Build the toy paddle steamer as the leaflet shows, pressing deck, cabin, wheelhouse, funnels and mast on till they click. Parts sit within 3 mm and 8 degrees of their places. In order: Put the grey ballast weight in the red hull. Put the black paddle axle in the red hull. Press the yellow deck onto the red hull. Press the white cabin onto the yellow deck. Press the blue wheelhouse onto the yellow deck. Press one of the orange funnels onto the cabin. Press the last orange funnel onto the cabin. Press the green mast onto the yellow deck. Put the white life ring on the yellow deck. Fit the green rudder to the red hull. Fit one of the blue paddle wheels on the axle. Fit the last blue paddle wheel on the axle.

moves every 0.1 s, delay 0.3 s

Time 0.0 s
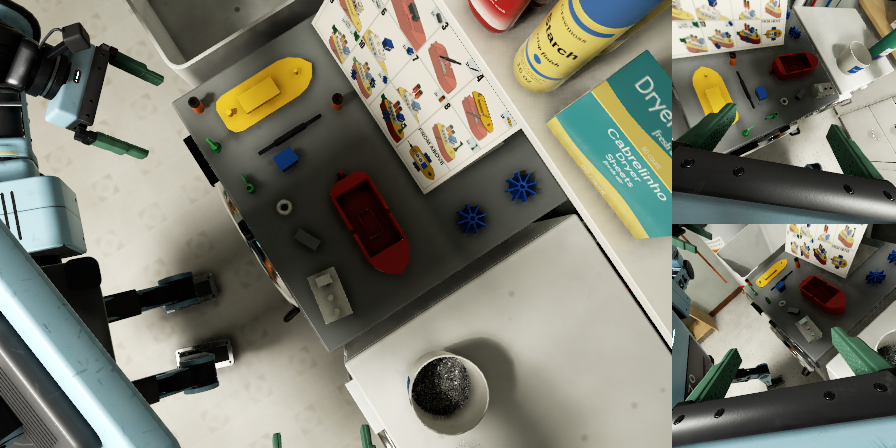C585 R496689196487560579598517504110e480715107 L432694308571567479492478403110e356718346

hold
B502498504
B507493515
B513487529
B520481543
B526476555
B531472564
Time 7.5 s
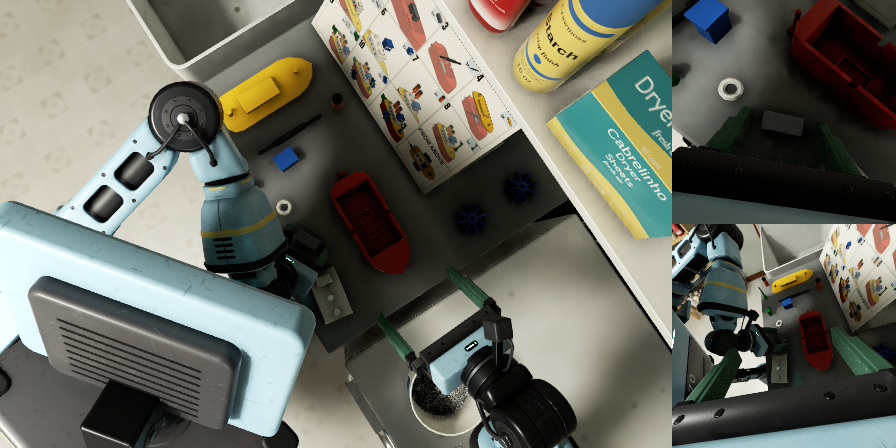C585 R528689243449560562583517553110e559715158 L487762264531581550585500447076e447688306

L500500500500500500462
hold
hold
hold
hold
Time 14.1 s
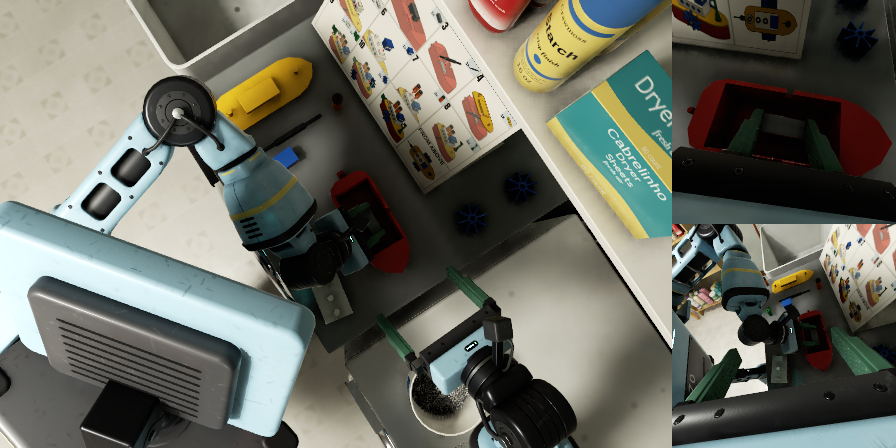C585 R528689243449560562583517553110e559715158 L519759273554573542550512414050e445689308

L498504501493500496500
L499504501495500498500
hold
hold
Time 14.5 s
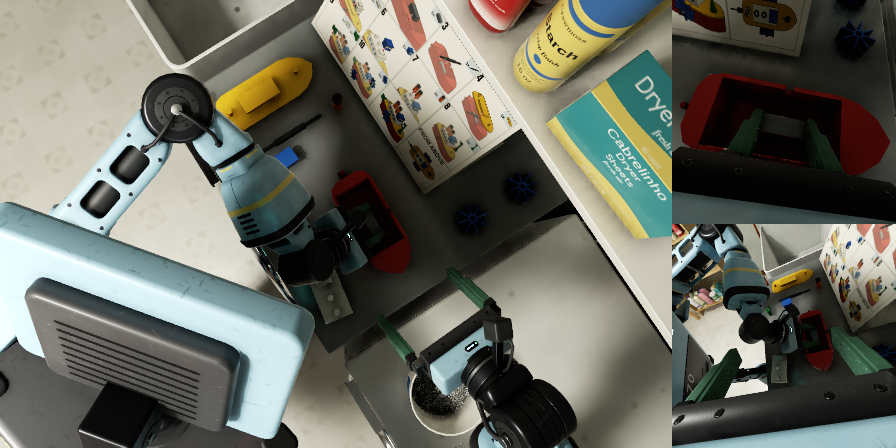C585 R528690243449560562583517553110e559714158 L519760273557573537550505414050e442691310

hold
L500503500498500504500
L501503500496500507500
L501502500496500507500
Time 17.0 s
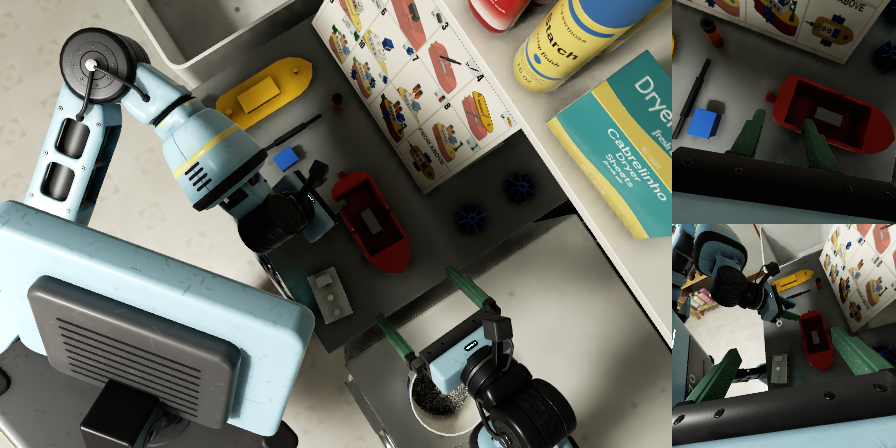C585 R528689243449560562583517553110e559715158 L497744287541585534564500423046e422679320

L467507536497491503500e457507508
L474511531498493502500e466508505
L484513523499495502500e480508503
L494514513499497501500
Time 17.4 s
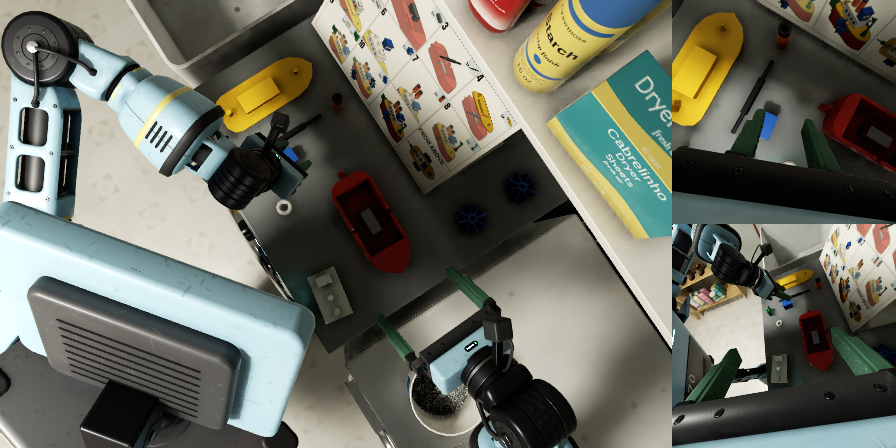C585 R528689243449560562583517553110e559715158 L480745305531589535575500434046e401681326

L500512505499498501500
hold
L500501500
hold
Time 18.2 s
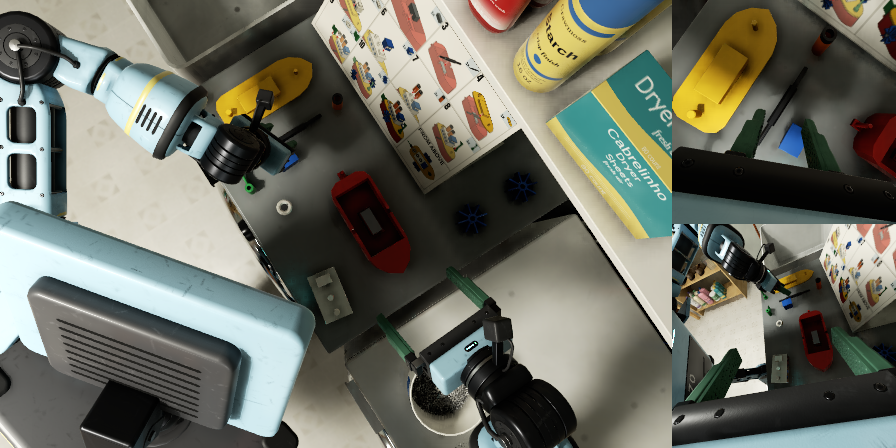C585 R528689243449560562583517553110e559715158 L475751313526590535580500439046e392686328

L506522509
L504522506
L503519505
L502513503e504503500
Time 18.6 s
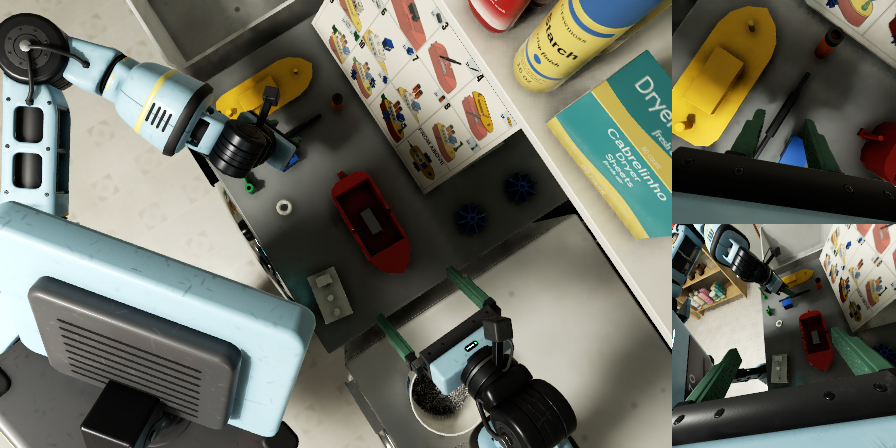C585 R528689243449560562583517553110e559715158 L477758317526590534579500439046e393688328

L501509502
L501504501
hold
hold
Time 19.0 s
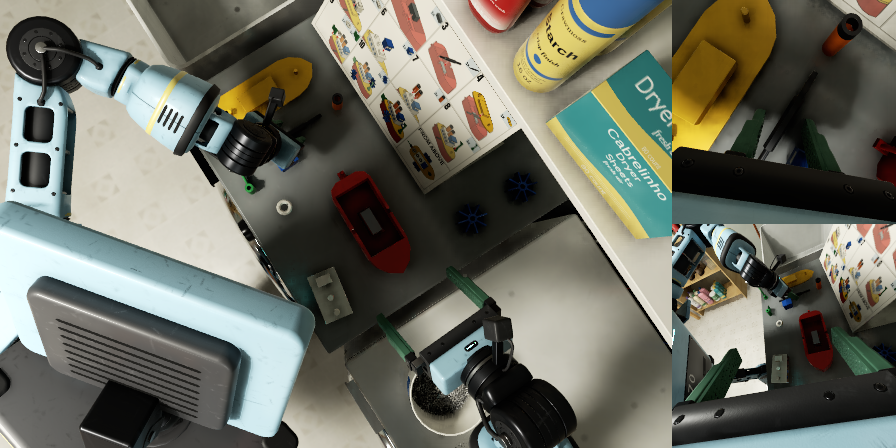C585 R528689243449560562583517553110e559714158 L478765318527590534579500439046e395692329

L500501500500500500460
L500501500500500500460
L501501499500501500461
L501501499
L500501500500500500500
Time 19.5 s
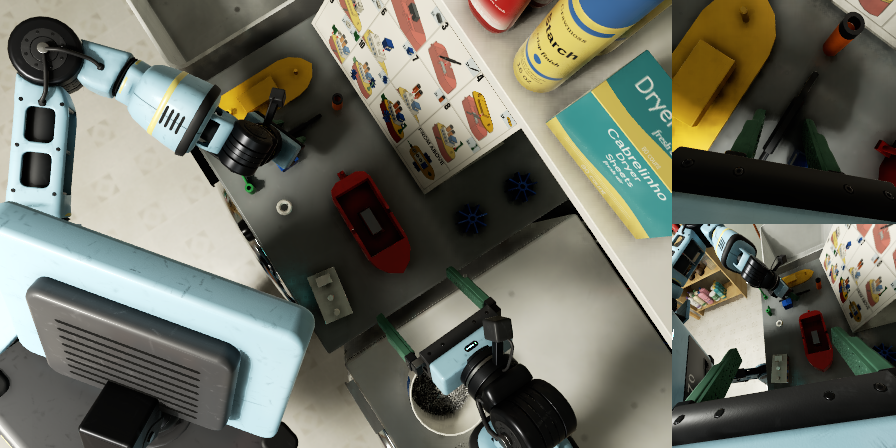C585 R528689243449560562583517553110e559714158 L478765319526590535579500439039e395692329

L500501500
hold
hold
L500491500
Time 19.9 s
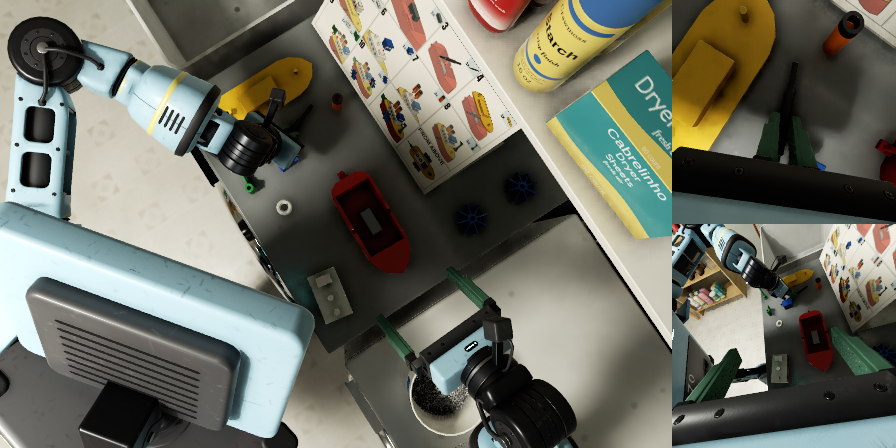C585 R528689243449560562583517553110e559714158 L478765319527590535579500438012e395692329

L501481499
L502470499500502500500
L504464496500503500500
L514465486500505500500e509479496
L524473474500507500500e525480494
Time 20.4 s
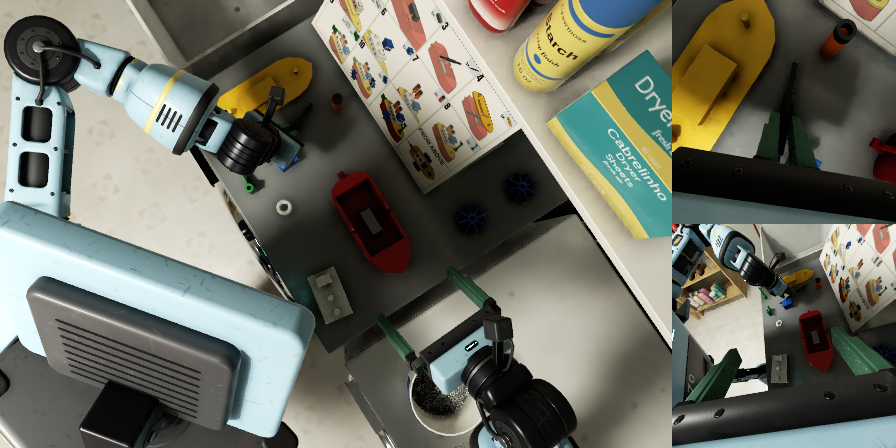C585 R528689243449560562583517553110e559714158 L478761318527590535579500438013e394691329

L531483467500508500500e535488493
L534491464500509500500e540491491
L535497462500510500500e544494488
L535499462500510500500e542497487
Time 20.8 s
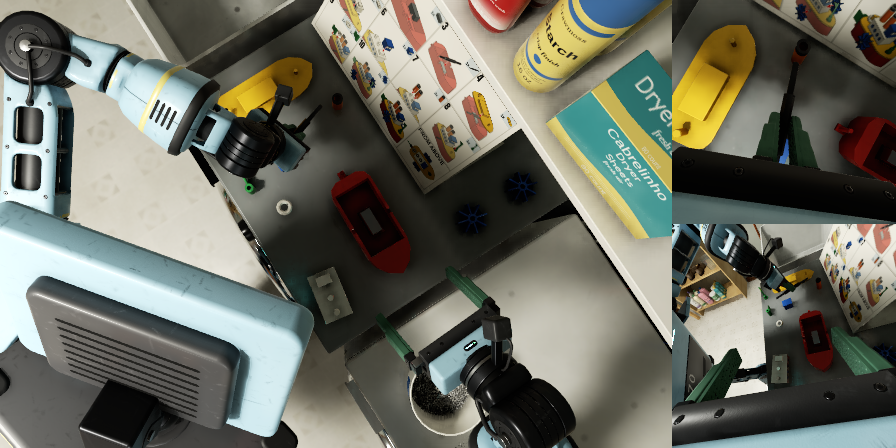C585 R528690243449560562583517553110e559715158 L484747312529590532574500433012e398683327

L535500461500510500500e543499484
L535500462500509499500e540500483
L534502463500508499500e539501481
L532505465500507500500e536504481
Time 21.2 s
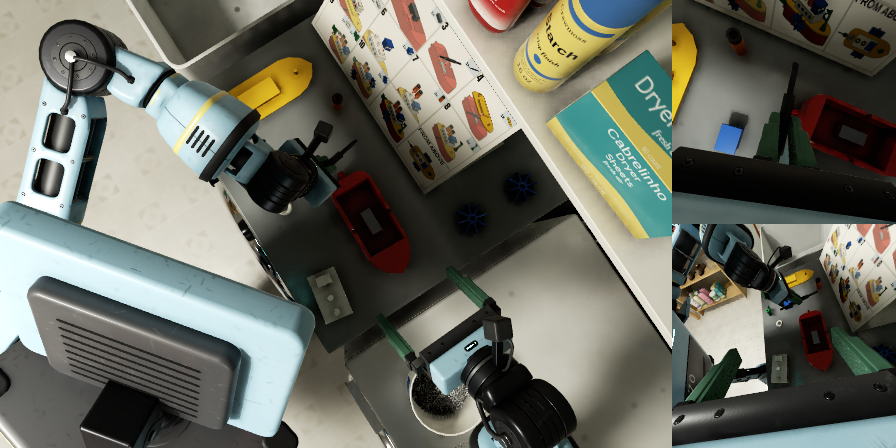C585 R528690243449560562583517553110e559715158 L499745296533590528564500423012e416680322

L527509470500506500500e530506483
L520514478500504499500e523507486
L511514489500502499500e513509493
L503513496e506509498
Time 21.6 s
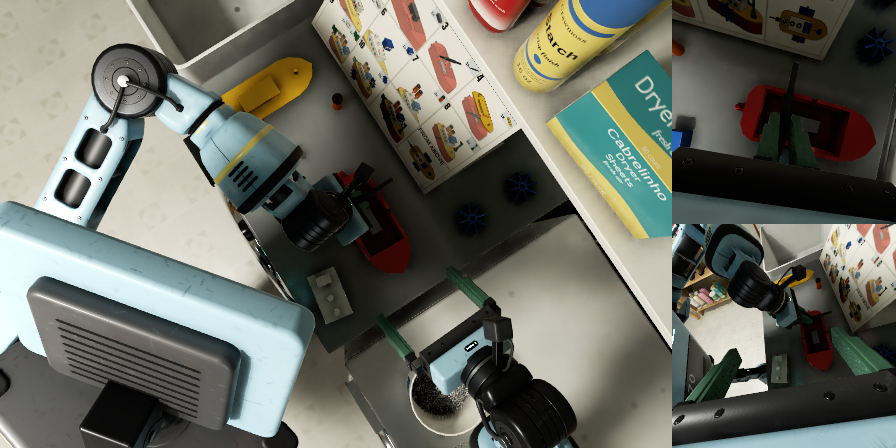C585 R528689243449560562583517553110e559714158 L514746279536590524554500416012e434681314

L500508500e501503500
Le500500500
hold
hold
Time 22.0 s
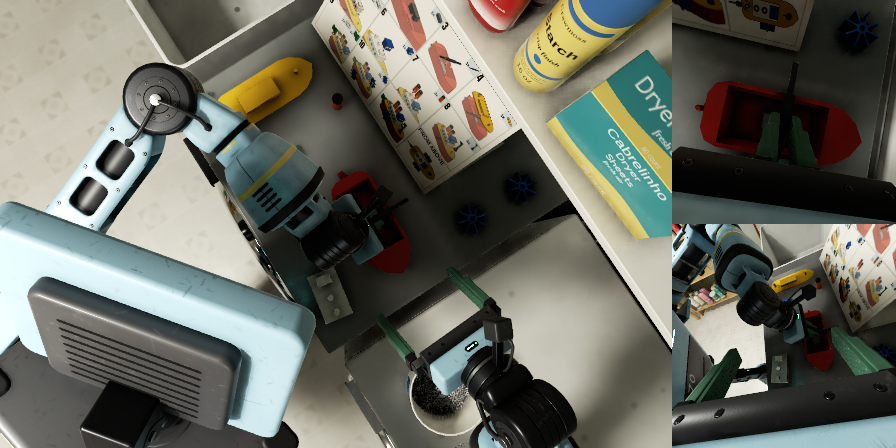C585 R528689243449560562583517553110e559714158 L519752273538590522550500414012e440684310

hold
hold
L499501500498500503500
L496502499495500509500
L495503498494500510500
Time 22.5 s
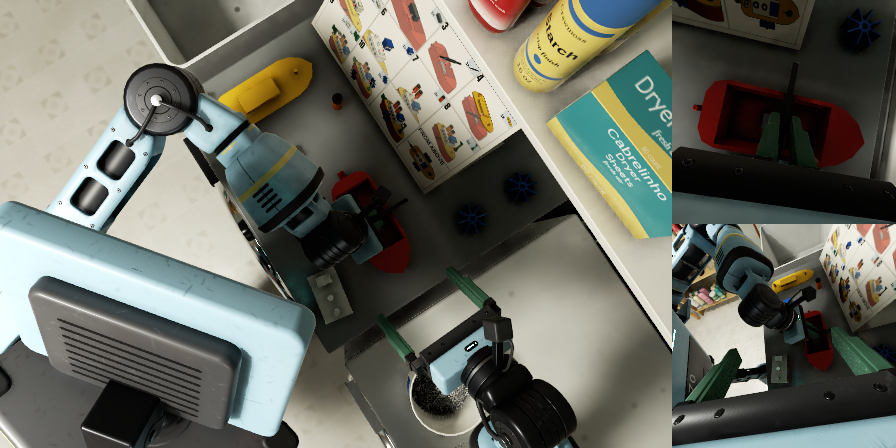C585 R528689243449560562583517553110e559715158 L519753273538590522550500414012e440684310

L498504498
L499505499
L500505500
L503503502
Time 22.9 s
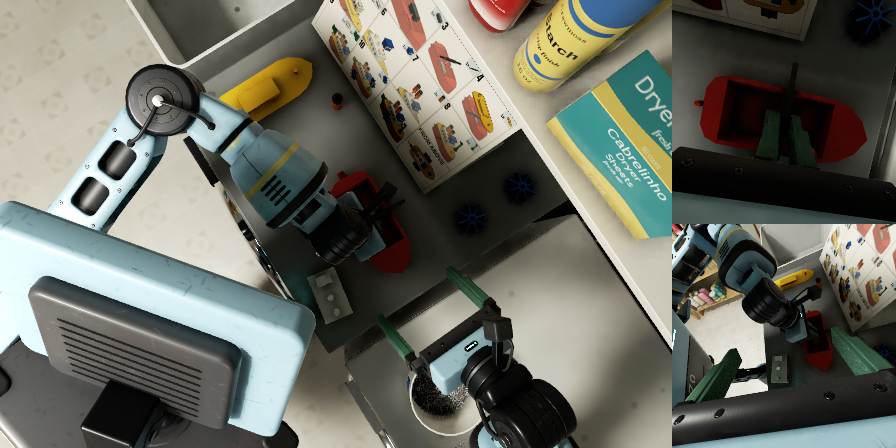C585 R528689243449560562583517553110e559715158 L518753273529594517550500414012e441685310

L504502502
L502503501501500498500
L500504500503501496500
L499504500503501495500
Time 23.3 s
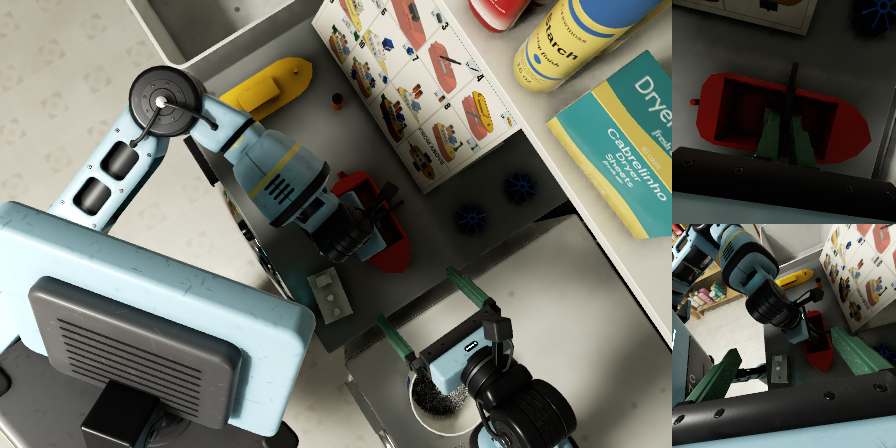C585 R528689243449560562583517553110e559715158 L518755273528595516550500414012e442686310

L500504500503500494500
L500504500503500495500
L500503500502500497500
hold
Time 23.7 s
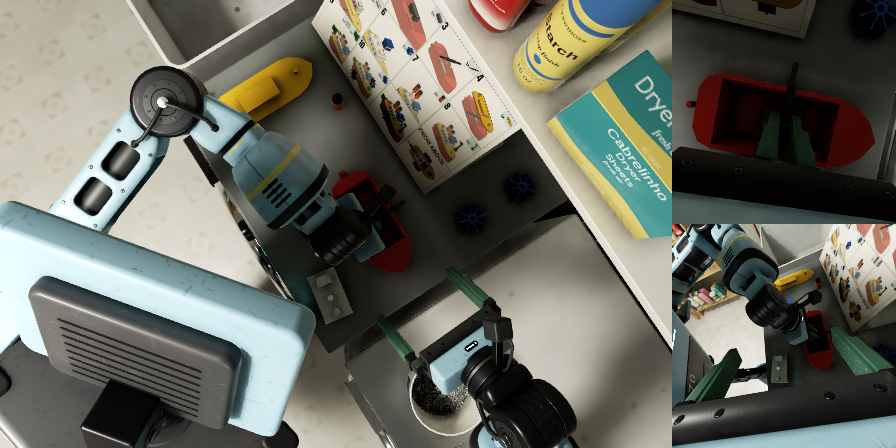C585 R528689243449560562583517553110e559715158 L518757273533593519550500413012e441687310

hold
L500501500500500500515
hold
hold
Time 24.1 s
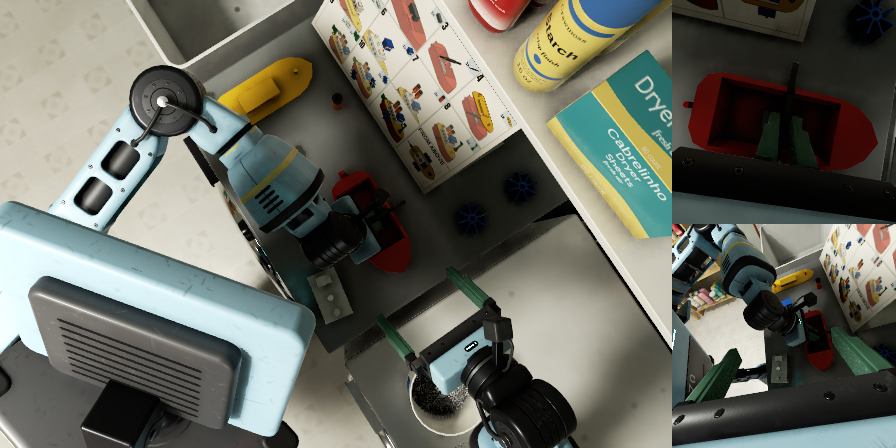C585 R528689243449560562583517553110e559715158 L519758273538590522550500413012e441687311

hold
L499498500
L497490498
L493480498500500500539
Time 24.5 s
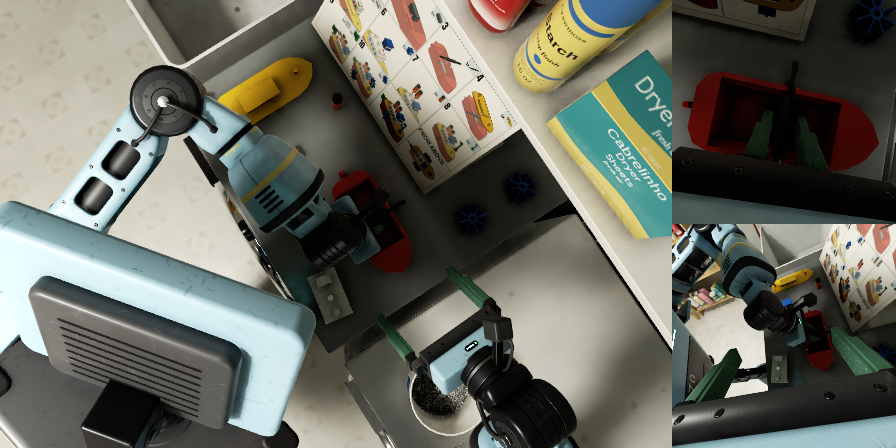C585 R528689243449560562583517553110e559715158 L518758273538590522550500413027e441688311

L485472502500499499500e487480504
L476469508501499499500
L468476520501500498500
L462488531501500497500
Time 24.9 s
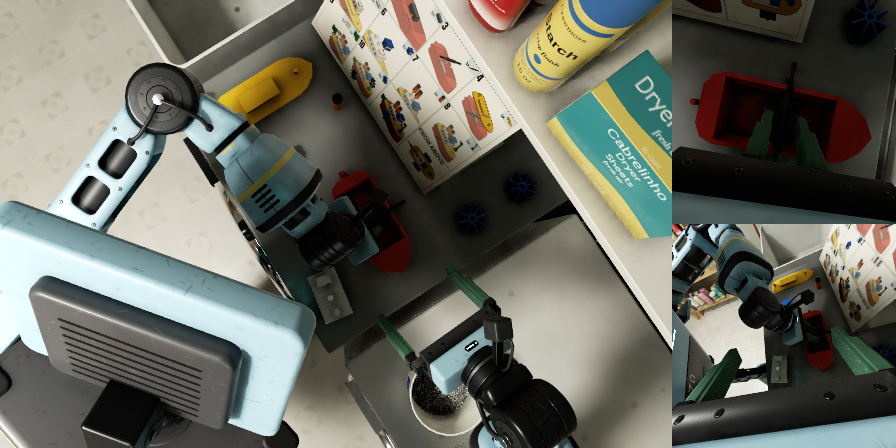C585 R528689243449560562583517553110e559715158 L517754273538590522550500413027e440685311

L460495537502499497500
L460498539502499497500e443501521
L460499539502499496500e441503516
L460499538503499496500e439509513
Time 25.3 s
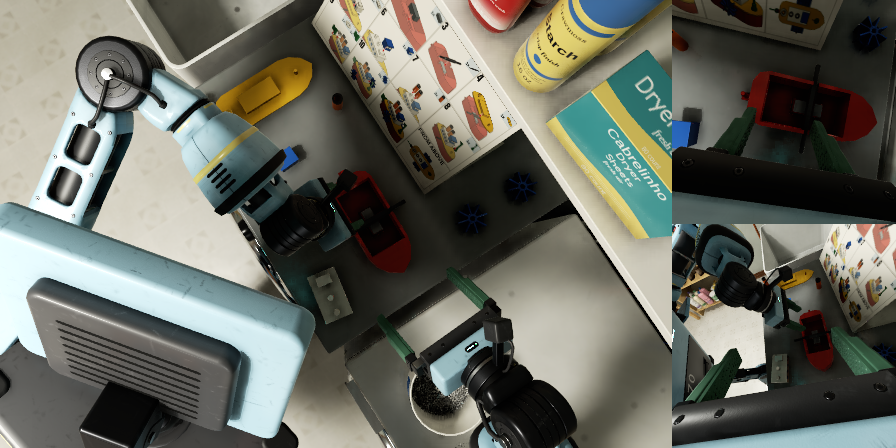C585 R528689243449560562583517553110e559714158 L504743281541588523550500414066e424679319

L461500538503499496500e437513509
L461501539502499496500e435514503
L461499539502499496500e434515497
L461500538502499496500e434520492
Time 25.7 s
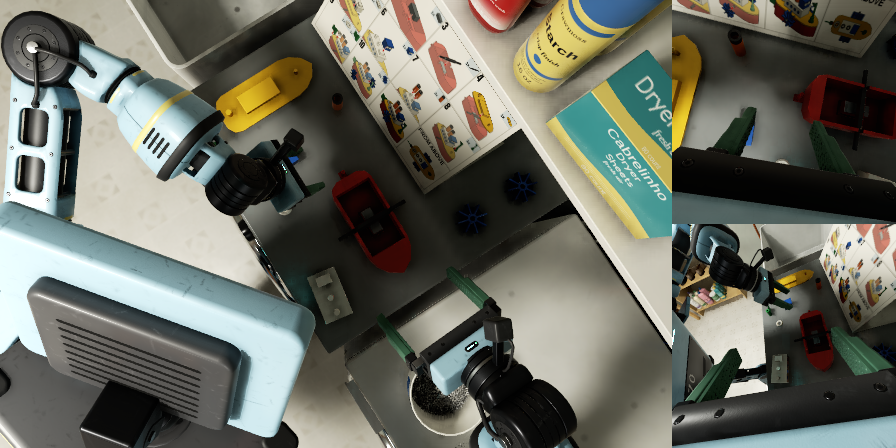C585 R528689243449559562583517553110e559715158 L486743298546585528552500414066e398681326

L462502538502499496500e439522486
L464504539503499496500e443521482
L471509534502499497500
L480513528501499498500
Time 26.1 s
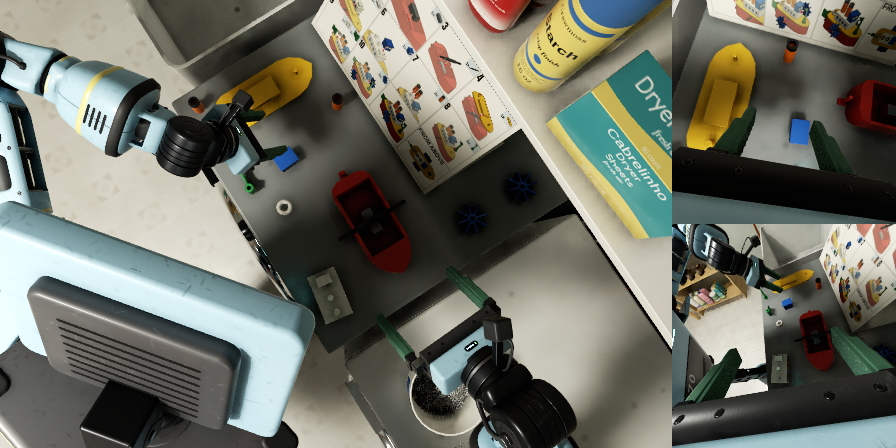C585 R528689243449560562583517553110e559715158 L469743315550581531553500415066e369689326

L491516518501499499500
L500514508
L503508503
hold
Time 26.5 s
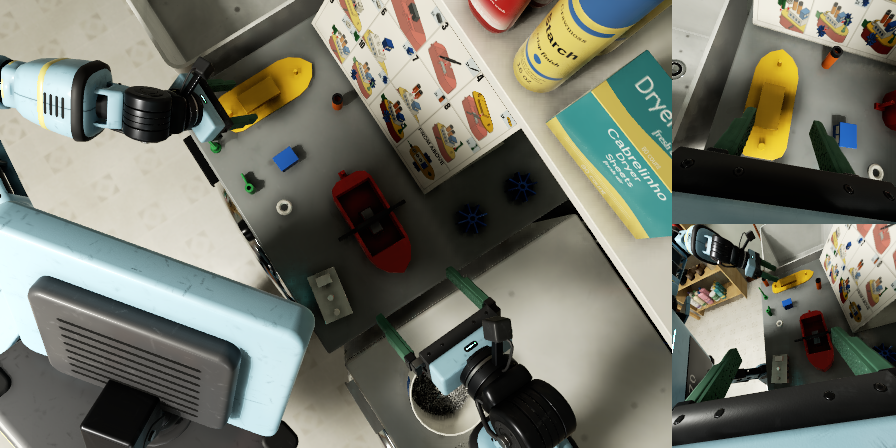C585 R528689243449560562583517553110e559715158 L456746330554577534554500416066e350697319

hold
hold
L503506504
L506512508
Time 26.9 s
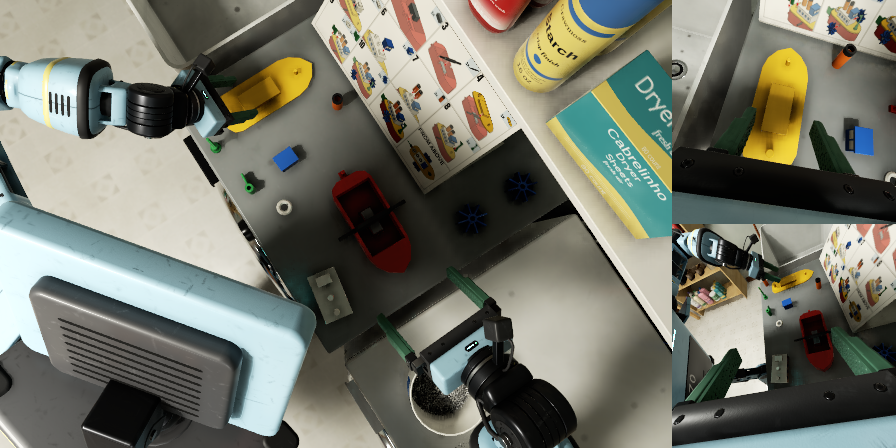C585 R528689243449560562583517553110e559715158 L457750333554577535554500416066e350698319

L508518510
L509519510501501499500
L509518508
L508515506
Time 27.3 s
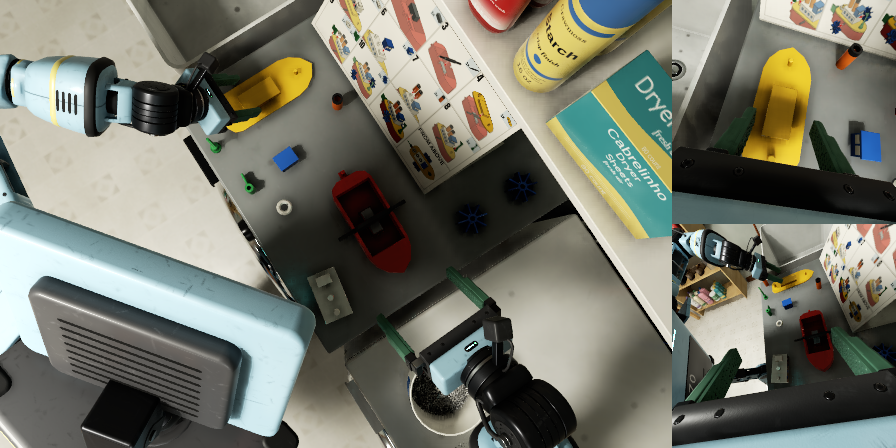C585 R528689243449560562583517553110e559715158 L458753335554577535554500416066e351698320

L506512504
L504508503
L502504501
hold
